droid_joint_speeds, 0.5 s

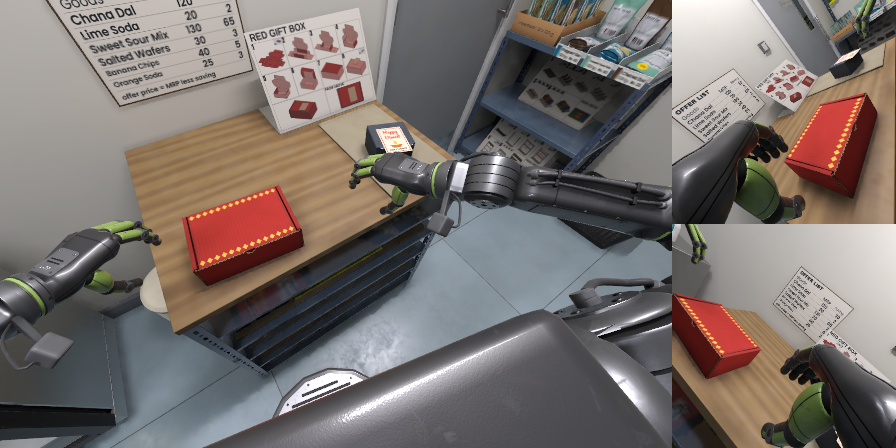R joints 12 82 -27 135 46 -26 32, 415 -214 1018, 35 25 -90, 74 51 43, 66, tips 15 6 124, 21 87 125, 4 88 125, -13 88 122, -27 90 109. L joints 5 81 -20 135 48 -27 28, 412 215 1015, 34 -24 -91, -74 52 -42, 59, tips 15 -10 124, 21 -84 125, 4 -84 125, -12 -84 121, -28 -86 109. Torso joints 472. Base. Head -20 54. Camera 90 -25 1431, 55 -20 -81, -34 -94 0

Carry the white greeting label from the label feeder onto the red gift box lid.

[0.00, 0.00, 0.00, 0.00, 0.00, 0.01, 0.00, 0.26, 0.000, -0.035, -0.002, -0.011, 0.033, -0.002, 0.004, -0.088, -0.093, 0.005, -0.098, -0.101, 0.013, -0.106, -0.086, 0.00, 0.00, 0.00, 0.00, 0.00, 0.00, 0.00, 0.39, 0.000, 0.000, 0.000, 0.000, 0.000, 0.000, 0.000, 0.000, 0.000, 0.000, 0.000, 0.000, 0.000, 0.000, 0.000, 0.000, 0.000, 0.000, 0.000, 0.00, 0.00]
